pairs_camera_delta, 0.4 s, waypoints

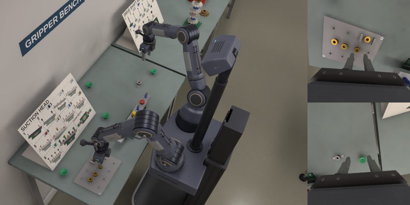R -47 -293 2084, -11 62 78, 56 -61 56, 52. L -264 292 1664, -11 62 78, 21 -75 62, 29. Base. Camera 1571, 12 -62 -77

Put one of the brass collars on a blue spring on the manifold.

R: position x=+0 y=+0 z=+0 | L: position x=-6 y=+14 z=+8 rotation rx=-0.4 ry=-0.1 rz=+0.5 | base forward=+0 left=+0 turn_left=+0.0
